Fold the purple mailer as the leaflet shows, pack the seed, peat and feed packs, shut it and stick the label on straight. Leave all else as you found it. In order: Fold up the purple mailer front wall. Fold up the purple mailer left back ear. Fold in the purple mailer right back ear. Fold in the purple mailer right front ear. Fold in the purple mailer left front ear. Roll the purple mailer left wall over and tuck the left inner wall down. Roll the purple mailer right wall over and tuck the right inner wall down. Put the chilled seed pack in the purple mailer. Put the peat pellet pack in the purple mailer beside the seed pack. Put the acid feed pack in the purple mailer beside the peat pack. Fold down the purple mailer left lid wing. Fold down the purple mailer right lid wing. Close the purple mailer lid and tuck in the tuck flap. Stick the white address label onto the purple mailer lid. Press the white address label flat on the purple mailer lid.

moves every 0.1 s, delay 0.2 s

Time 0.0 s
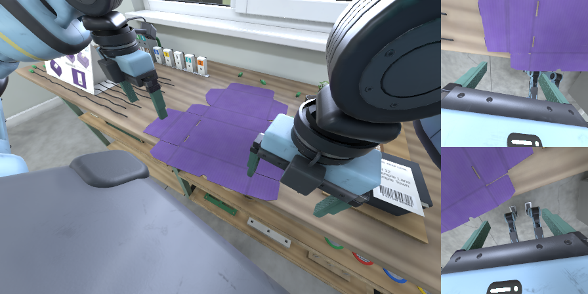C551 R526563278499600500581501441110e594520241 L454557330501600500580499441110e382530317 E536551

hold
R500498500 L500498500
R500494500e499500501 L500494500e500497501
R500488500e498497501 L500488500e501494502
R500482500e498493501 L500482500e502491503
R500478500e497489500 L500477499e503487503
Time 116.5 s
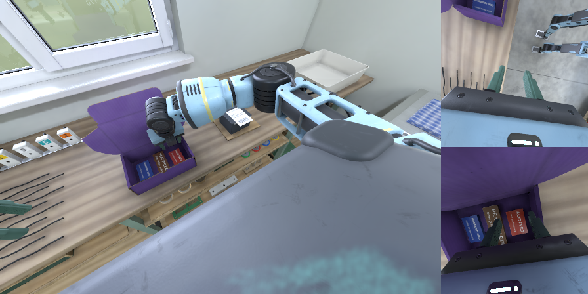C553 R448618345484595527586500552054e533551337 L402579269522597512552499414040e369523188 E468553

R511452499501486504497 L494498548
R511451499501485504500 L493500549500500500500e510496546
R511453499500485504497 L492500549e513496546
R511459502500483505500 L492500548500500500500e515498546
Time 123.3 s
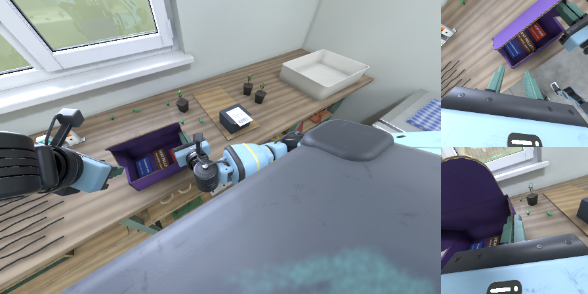C553 R463605345451514586587502549002e563596321 L433581299489586551590530469040e384503226 E468553

L539489535509526512500e524495528
L539490534508525512500e524497527
L539489534509526512500e524497524
L532492527507521510500
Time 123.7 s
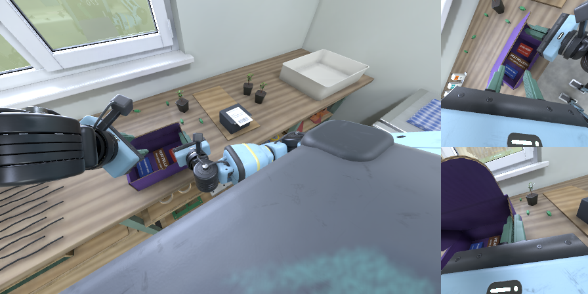C553 R463605344451514586587502549002e563596321 L449576312496578563566549443040e394500237 E468553

L515496514504510505500
L503498504
hold
hold
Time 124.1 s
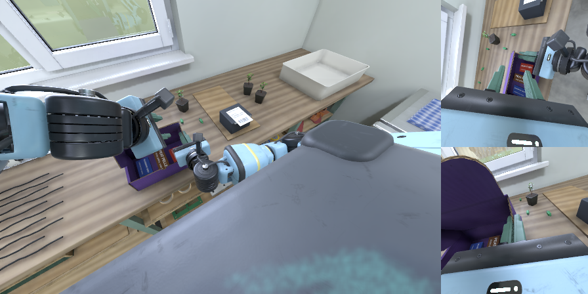C553 R463604344452514586587501549002e563596321 L462572323505571570540563433040e402499245 E468553

hold
L500514514499501500482
L501527527
L501529529
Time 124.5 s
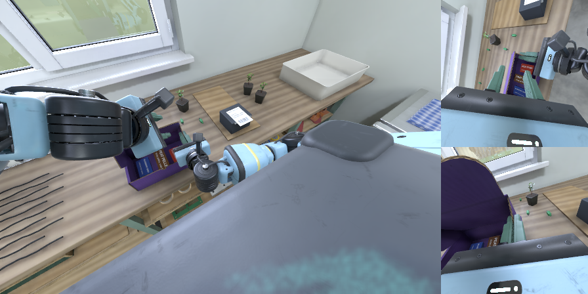C553 R463604344451514586587501549002e563596321 L462572323505571570540563434040e402499245 E468553

L501522522500501500477
L501512511
hold
L501504499499500499500
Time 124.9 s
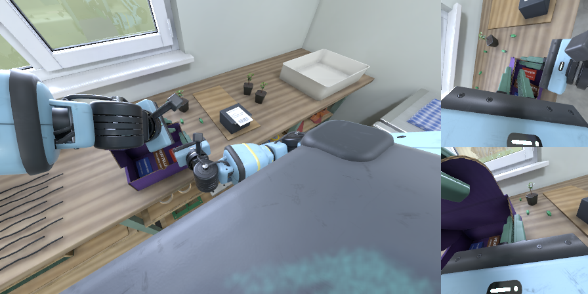C553 R463605344452515586587501549002e563596321 L462582334506572570539562432008e405508253 E468553

R500498499500500501523
R501497497
R504499493
R513498478
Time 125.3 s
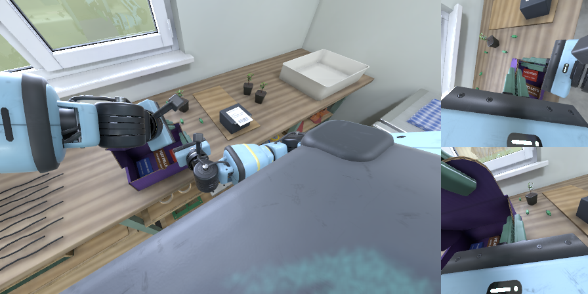C553 R463604344452514586587502548010e563596321 L462583335506571570539563433002e405509254 E468553

R524496466500499500540e514505493
R533496485498498500540e532493500
R536499516494495500540e550476508
R522502537486488500528e555459516
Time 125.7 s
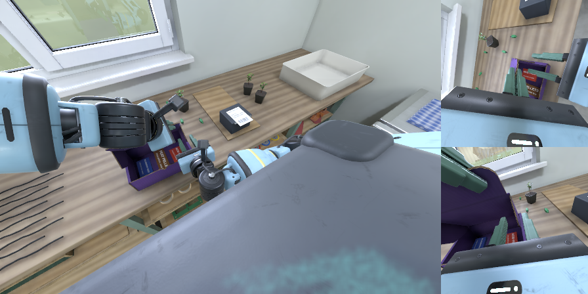C553 R468603335451514586587502549039e567598319 L462583335506571570539563433002e405509254 E468553

R506502544479482500500e548448518
R497500542477481500500e537448515
R496500538478482499500e525451513
R496500533480484500500e515457511
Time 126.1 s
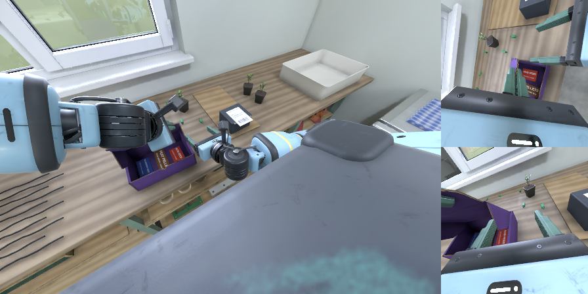C553 R478604347438530573578513561082e587583324 L462583335506571570539563433002e405509254 E468553

R495500524484487500500e505469509
R493500516487490500500
R492503511489491500500
R493503510489491500500
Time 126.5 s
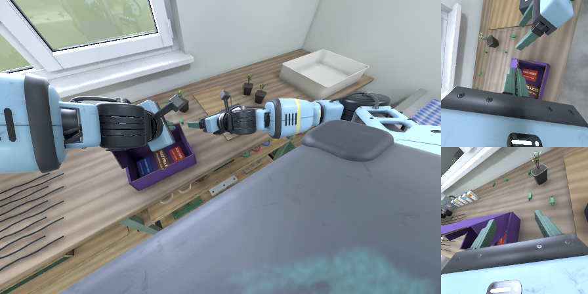C553 R476603361424546546563532571082e594565329 L462583335506571570539563433002e405509254 E468553

R493503510489491499500
R492502506491493500500
R491503502492494500500e485477509
R492504501493495499500
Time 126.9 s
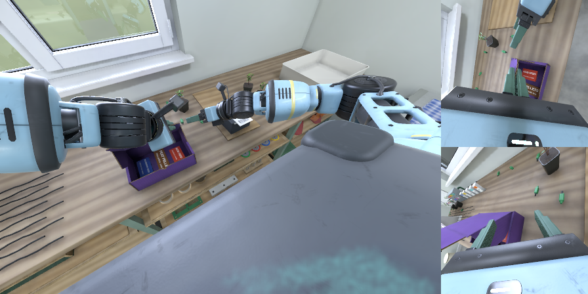C553 R473604366419552527553544573082e591556333 L462583335506571570539563433002e405509254 E468553

R492502502494495499500
R491504500494495500500
R490503501494495500500e490506503
R491503500494495500500
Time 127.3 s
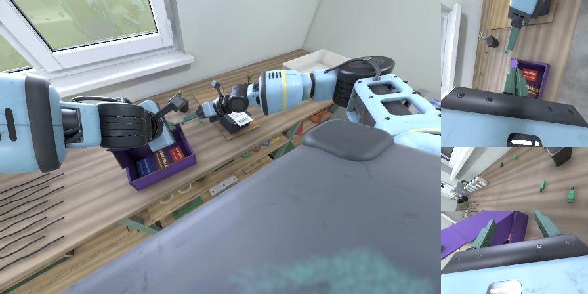C553 R470605367418555516548550572082e585548336 L462583335506571570539563433002e405509254 E468553

R491501500494495501500
R492502501494495500500
R490503501493494500500
R483505500490491500500
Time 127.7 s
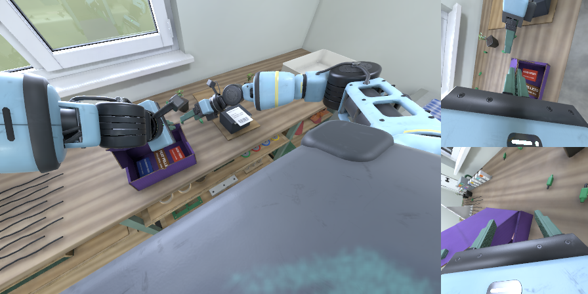C553 R466605368417555506543557570082e581553337 L462583335506571570539563433002e405509254 E468553

R475508499485488500500
R471508499483486500500
R474507498485488501500
R479507497489491501500
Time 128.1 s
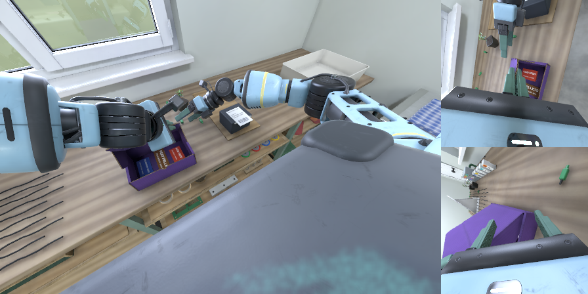C553 R459608368417555486534568566082e570561338 L462583335506571570539563433002e405509254 E468553

R483508497491492500500
R483507498492492500500
R481508495493494500500
R477513487498496500500
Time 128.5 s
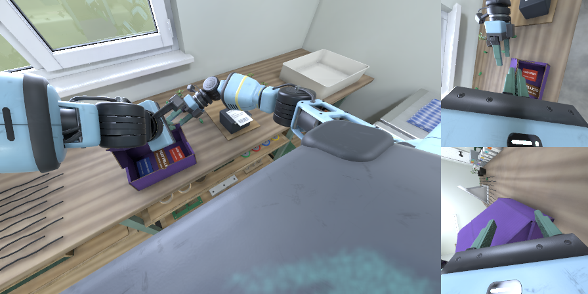C553 R449611366421549463523579556082e549567336 L462583335506571570539563433002e405509254 E468553

R477515483501498500500
R487510490
R496504498501500500500
hold
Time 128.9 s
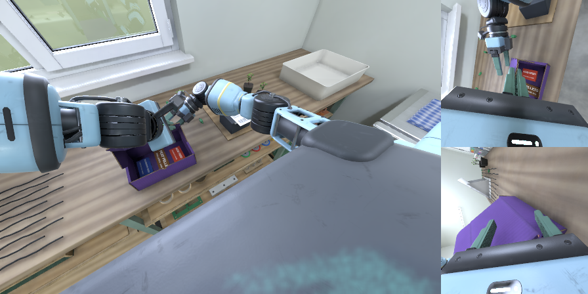C553 R440615361424547455519582554082e534570332 L462583335506571570539563433002e405509254 E468553

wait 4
R500501501
hold
hold
R503502495502500501500 L500503499502501501500e501499500
